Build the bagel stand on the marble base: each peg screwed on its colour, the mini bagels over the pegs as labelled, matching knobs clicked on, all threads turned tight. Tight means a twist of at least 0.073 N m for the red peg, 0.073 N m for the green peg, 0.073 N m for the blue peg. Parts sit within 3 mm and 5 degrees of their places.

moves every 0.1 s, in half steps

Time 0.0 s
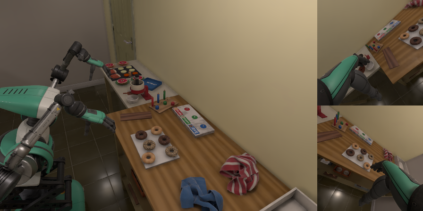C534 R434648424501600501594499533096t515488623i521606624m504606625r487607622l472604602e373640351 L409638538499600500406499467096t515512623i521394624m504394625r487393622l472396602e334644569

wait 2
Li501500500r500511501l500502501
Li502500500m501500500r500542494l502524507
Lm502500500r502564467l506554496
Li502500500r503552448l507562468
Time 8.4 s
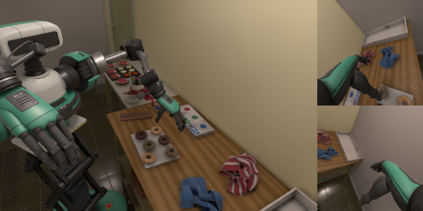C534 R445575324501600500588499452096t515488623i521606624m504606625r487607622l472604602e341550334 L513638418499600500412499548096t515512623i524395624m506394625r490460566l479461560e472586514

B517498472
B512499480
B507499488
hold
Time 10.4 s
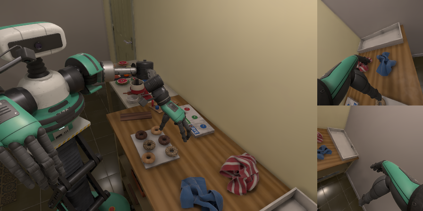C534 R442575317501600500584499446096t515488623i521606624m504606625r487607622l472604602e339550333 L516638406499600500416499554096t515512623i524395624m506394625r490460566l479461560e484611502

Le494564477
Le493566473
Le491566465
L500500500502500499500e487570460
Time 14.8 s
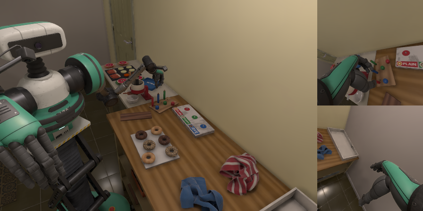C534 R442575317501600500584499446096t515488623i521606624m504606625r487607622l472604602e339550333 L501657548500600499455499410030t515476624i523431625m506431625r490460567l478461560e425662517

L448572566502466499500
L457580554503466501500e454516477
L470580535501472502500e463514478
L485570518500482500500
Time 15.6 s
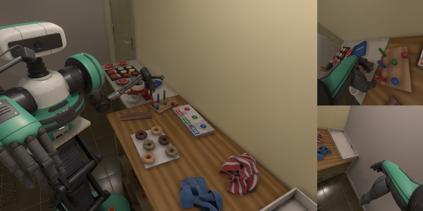C534 R442575317501600500584499446096t515488623i521606624m504606625r487607622l472604602e339550333 L492678561500600500481500402030t515476624i523431625m506431625r490460567l478461560e414666510

hold
L502500499500500500500
L502502499t500499500i500501500m500501500
L505516496t500495499r500500499l501500499
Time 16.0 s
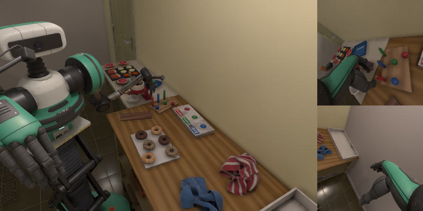C534 R442575317501600500584499446096t515488623i521606624m504606625r487607622l472604602e339550333 L492679560500600500482500402030t515476624i523431625m506431625r490460567l478461560e414666510

L508532493t500499500l501500500
L506544494
L503544497
L499538498
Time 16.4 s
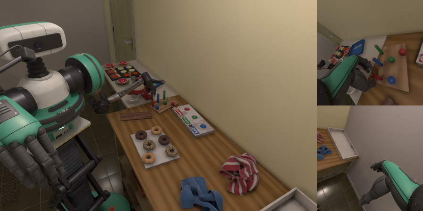C534 R442575317501600500584499446096t515488623i521606624m504606625r487607622l472604602e339550333 L493687559500600500482500402028t515474624i523432625m506432625r490460566l479461560e413668507

L499528498
L500516500
hold
hold
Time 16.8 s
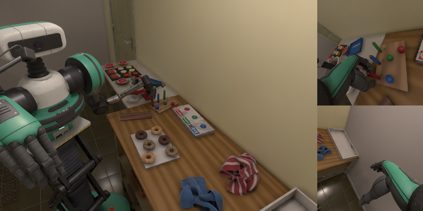C534 R442575317501600500584499446096t515488623i521606624m504606625r487607622l472604602e339550333 L493691559500600500482500402028t515474624i523432625m506432625r490460566l479461560e412668506

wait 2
L499500503t500498500i500502500m500502500
L497502505500498500500t500492500i500508500m500507500
Lt500491500i500509500m500508500
L499500503t500496499i500502500m500501500r500500499l500500499
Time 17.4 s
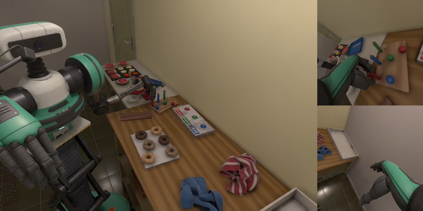C534 R442575317501600500584499446096t515488623i521606624m504606625r487607622l472604602e339550333 L493691560500600500482500402014t515467624i524439625m506438625r490460566l479461560e412668506

Lt500499500i500501500m500501500r500500501l499500500
Lt500497500i500504500m500504500r500500501l500500501
Lt500498500i500505500m500504500r500500501l500500501
L500496500t500496500m500504500
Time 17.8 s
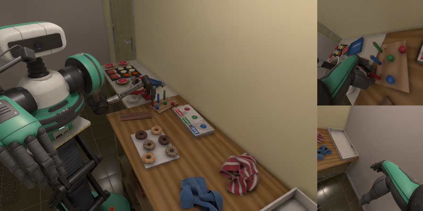C534 R442575317501600500584499446096t515488623i521606624m504606625r487607622l472604602e339550333 L492691560500600500482500402011t515467624i524441626m506440625r490460567l479461560e412668506

L500482500t500497499i500500499m500500499r500500499l500500499
L504466499500502500500t501493498i499502499m500502499r500500497l501500497e505494515
L520448496500500500500
L539438491500496500500i499504499m500503499r500500497
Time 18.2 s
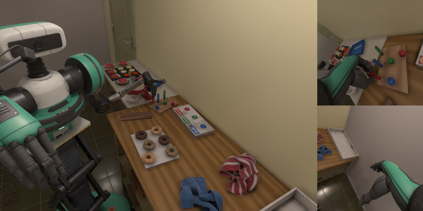C534 R442575317501600500584499446096t515488623i521606624m504606625r487607622l472604602e339550333 L495683559500600500482500402010t515465624i523441625m506440625r490460564l479461557e414667508

L566446482500494500500r500500497l501500497
L585462478500492500500r500500497
L597476476500492500500m500503499r500500497
L600486477500492500500r500500497l500499498e590470510
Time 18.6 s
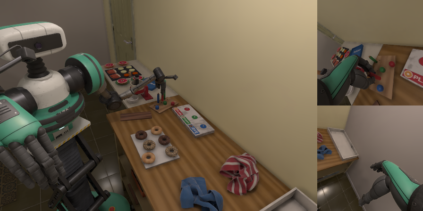C534 R442575317501600500584499446096t515488623i521606624m504606625r487607622l472604602e339550333 L513676555500600500488500401009t515465624i523441625m506440625r490460561l479461555e432664511

L602494477500492500500
L599498475499492498500
L601502475499494498500t500494498r500499499l500499499
L601508475501494497500
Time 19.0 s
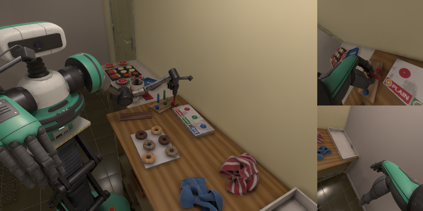C534 R442575317501600500584499446096t515488623i521606624m504606625r487607622l472604602e339550333 L531675550499600499493499400009t515465624i523441625m506440625r490460559l479460553e451656511

L601512475501492497500
L596518477499492498500r499499499
L576526481
L553532487499498498500
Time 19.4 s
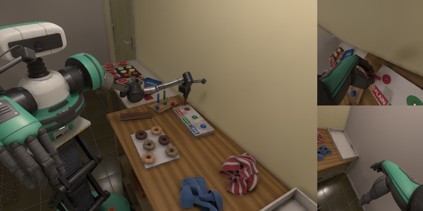C534 R442575317501600500584499446096t515488623i521606624m504606625r487607622l472604602e339550333 L552680546499600500498500400009t515465624i523441625m506440625r490459558l479459553e467645505

L527524491
hold
hold
hold
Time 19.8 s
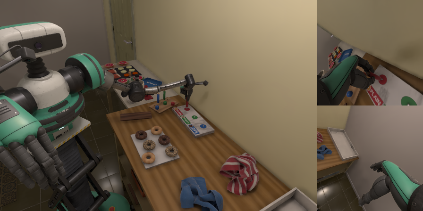C534 R442575317501600500584499446096t515488623i521606624m504606625r487607622l472604602e339550333 L554682545500600500499500400009t515465624i523441625m506440625r490459558l479459553e470643503

L503506497
L505510496
L504510499
L502510499
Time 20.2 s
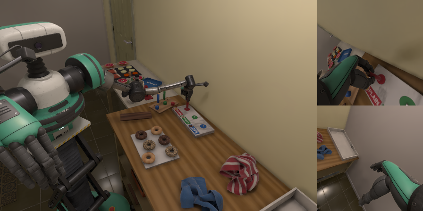C534 R442575317501600500584499446096t515488623i521606624m504606625r487607622l472604602e339550333 L555684545500600500499500400009t515465624i523441625m506440625r490459558l479459553e470643503

L500510500
L498508501
L498508501
L500508500
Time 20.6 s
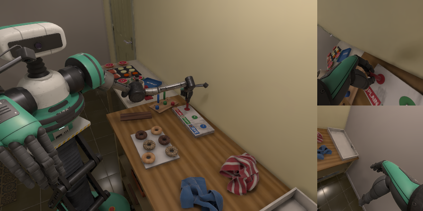C534 R442575317501600500584499446096t515488623i521606624m504606625r487607622l472604602e339550333 L555686545500600500499500400009t515465624i523441625m506440625r490459558l479459553e470643502

hold
hold
hold
L499504498t500491497i499505498m500505497r500499499
L499508498t501487496i499507498m500507497l500500499
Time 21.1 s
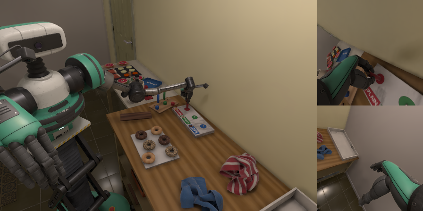C534 R442575317501600500584499446096t515488623i521606624m504606625r487607622l472604602e339550333 L555687544500600500498500400009t515465624i523442625m506441624r490459558l479459553e470643502

L500508500500504500500t501486496
L500504500500508500500r500499499l500499499
L499504498500516500500r500499499l500499499
L501504497501528502500
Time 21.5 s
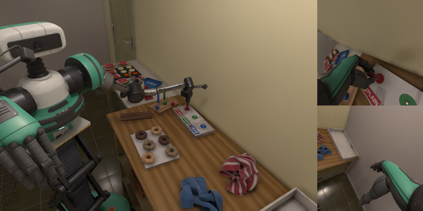C534 R442575317501600500584499446096t515488623i521606624m504606625r487607622l472604602e339550333 L555687544500600500490500400008t515464624i524442625m506441625r490457557l478458551e468645503

L503504497501548502500
L501504497501568502500
L501504497498582501500e437528546
L502504499498590501500
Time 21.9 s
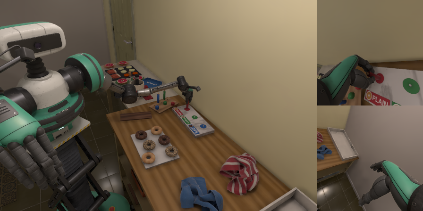C534 R441575317501600500584499446096t515488623i521606624m504606625r487607622l472604602e339550333 L554687544500600500444500417008t515464624i524442625m506440625r490457556l478458551e459651509

L504504499500594500500
L504504499501594502500
L504504499501592502500
L504506499498592501500
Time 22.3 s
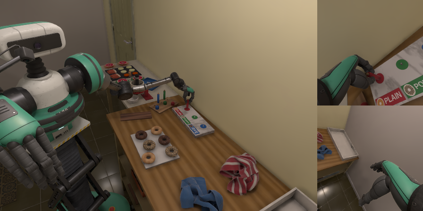C534 R441575317502600500584499446096t515488623i521606624m504606625r487607622l472604602e339550333 L554687544499600501405499470008t514465624i523443625m506441624r490457556l478458551e450650518

L504506499498594501500
L504506499500594500500
L504506499500594500500
L504506499498588501500
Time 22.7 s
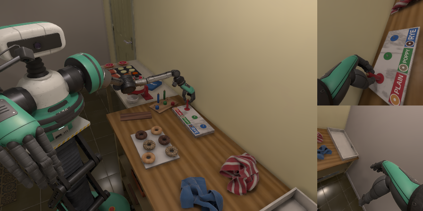C534 R441575317502600500584499446096t515488623i521606624m504606625r487607622l472604602e339550333 L554687544500600501407499536008t515466624i523444625m506442624r490457556l478458551e455642523

L504506499498556501500
hold
L504504499500504500500t501484494i500503499m500503499
hold
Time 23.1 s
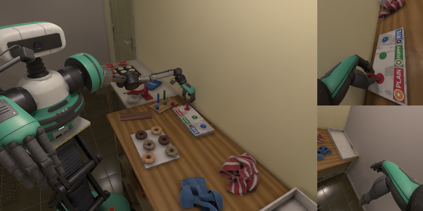C534 R441575317502600500584499446096t515488623i521606624m504606625r487607622l472604602e339550333 L555687544500600501414500551008t516466624i524444625m506443624r490457556l478458551e461635523

hold
Lt500488496i499502499
L502502499500496500500t500496499i499501500m500501500
L502502499500484500500t500501500i500499500m500499500
L504502499500466500500t500501500i500499500m500498500
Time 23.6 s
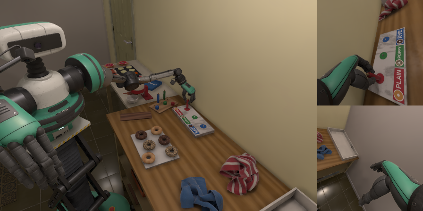C534 R442575317501600500584499446096t515488623i521606624m504606625r487607622l472604602e339550333 L555687544500600500412500547010t515468624i524444625m506442624r490457556l478458551e459637523

L501502497499436498500t500501500i500498500m500498500
L501500497499410498500t500501500i500497500m500497500e445558493
L499498498499396496500t500502500i500497500
L501496497501392496500t500502500
